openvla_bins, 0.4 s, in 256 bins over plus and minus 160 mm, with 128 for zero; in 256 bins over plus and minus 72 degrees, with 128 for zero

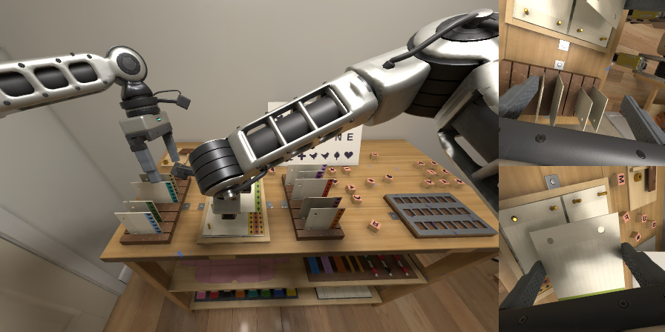R -42 64 417, 0 30 96, -1 -96 30, 99. L -201 0 402, 17 90 40, 6 39 -92, 110. Base. Head -2 40. Camera 430, 0 -76 -65

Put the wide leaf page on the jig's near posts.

115 147 136 98 128 127 218 94 142 122 151 124 141 255 128 128 128 128 128
